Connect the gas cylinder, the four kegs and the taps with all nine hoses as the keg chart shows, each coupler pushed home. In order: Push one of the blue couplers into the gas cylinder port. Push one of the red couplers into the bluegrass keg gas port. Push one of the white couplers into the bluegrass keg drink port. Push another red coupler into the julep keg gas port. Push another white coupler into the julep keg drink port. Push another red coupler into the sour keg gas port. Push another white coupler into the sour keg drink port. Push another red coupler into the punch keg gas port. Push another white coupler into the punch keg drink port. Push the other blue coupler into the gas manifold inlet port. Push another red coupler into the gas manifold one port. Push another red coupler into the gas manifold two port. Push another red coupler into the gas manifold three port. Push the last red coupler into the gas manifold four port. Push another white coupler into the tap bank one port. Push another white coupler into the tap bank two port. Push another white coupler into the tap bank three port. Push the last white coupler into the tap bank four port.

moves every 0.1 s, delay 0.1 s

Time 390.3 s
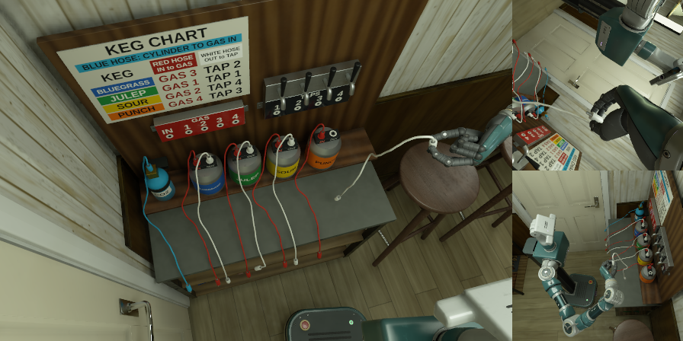C565 R599670339407524527478523405011t515535623i523560625m506561624r490543556l478542551e690697302

R495516450506492508500t502519493e522515471
R496523452505492507500t502520493i499489497m499490496
R496531457504493507500
R496538464503494507500
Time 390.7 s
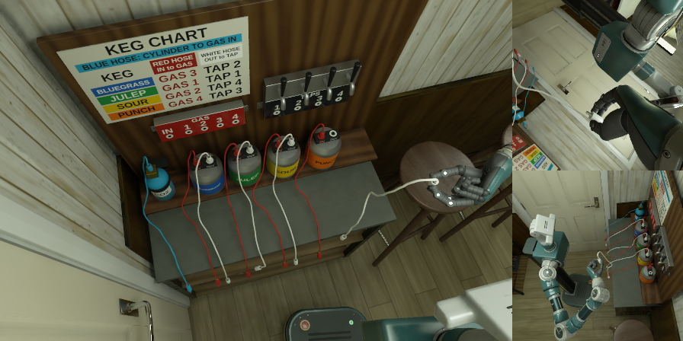C565 R597679320403513519485529405010t515535624i524560626m506561624r490543556l478542551e698704290

R497545474502495506500
R498550482501496505500
R498552491500498504500
R497553497499499503500
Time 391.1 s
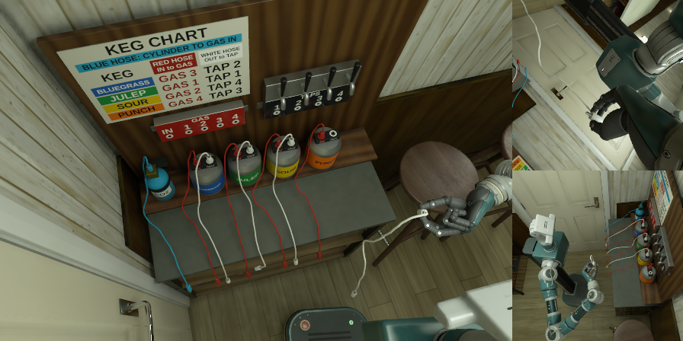C565 R596698312401504514488529405010t515535624i524560626m506561624r490543556l478542551e703710278

R497553502499499503500
R497553507498500503500
R495551512498502502500
R493549517497503502500e492520502
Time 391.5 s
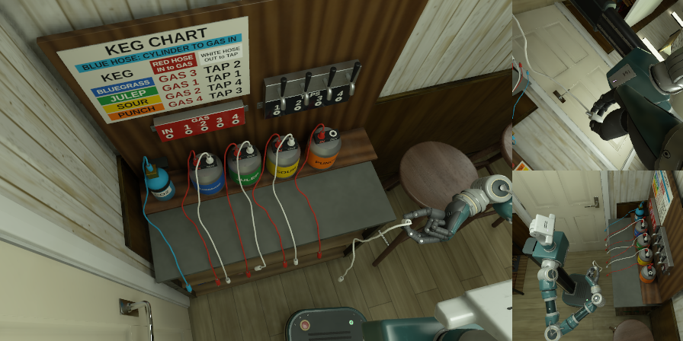C565 R595720315401500514486526405010t515535624i524560626m506561624r490543556l478542551e702718275

R491545524497504503500
R489540530496506504500
R486531537495507504500
R484524541495508503500
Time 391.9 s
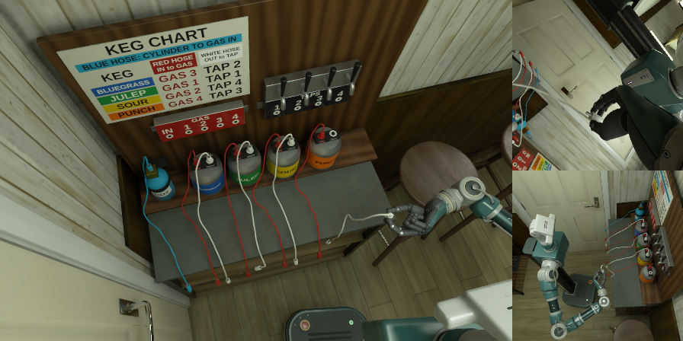C565 R592736327402495521478520404010t515535624i524560626m506561624r490543556l478542551e695728279

R482515545495509503500
R482507547495510503500
R482501547494510503500
R482497547494511503500
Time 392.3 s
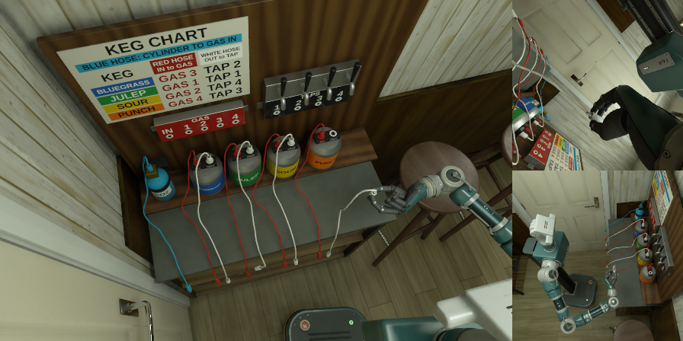C565 R584740350407492535464510407010t515535624i524560626m506561624r490543556l478542551e684736288

R482495547495511503500
R482494548495511503500
R482495548495511503500
R482495548495511503500
